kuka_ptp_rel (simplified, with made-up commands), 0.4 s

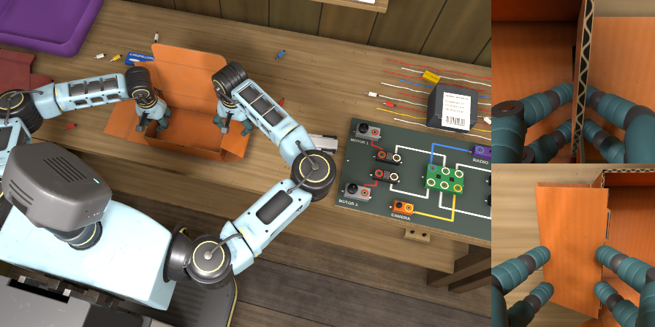R joints 90 40 -89 96 -90 91 146, 493 -153 104, 0 0 -100, -1 100 0, 38, tips 19 -27 131, 19 27 131, -19 27 131, -19 -26 131. L joints 75 31 -86 93 -105 86 152, 488 98 17, 3 0 -100, 0 100 0, 0, tips 18 8 130, 19 -5 129, -19 -1 128, -19 13 130. Torso joints 615. Base. Camera -65 -378 1181, 38 14 -91, 26 -96 -4

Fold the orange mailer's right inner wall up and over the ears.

R: PTP_REL {A1 -0.75, A2 0.15, A3 -0.86, A4 -0.17, A5 -0.68, A6 -1.28, A7 -0.31}
R: GRIP(38.3)
L: PTP_REL {A1 -0.01, A2 -0.05, A3 0.00, A4 -0.12, A5 0.02, A6 -0.01, A7 -0.08}
L: GRIP(0.4)
